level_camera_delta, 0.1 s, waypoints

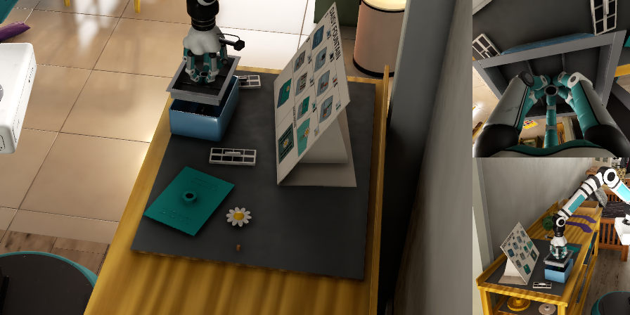R -80 1191 1653, 0 100 -1, -98 0 -18, 20, tips 0 -16 146, 16 -4 146, 10 16 146, -11 16 146, -18 -5 146. Base. Camera 1338, 0 67 75, 100 0 0

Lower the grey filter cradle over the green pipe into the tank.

R500515500500501500486t499515492i478506486m485485488r516484487l521506487 B500500500
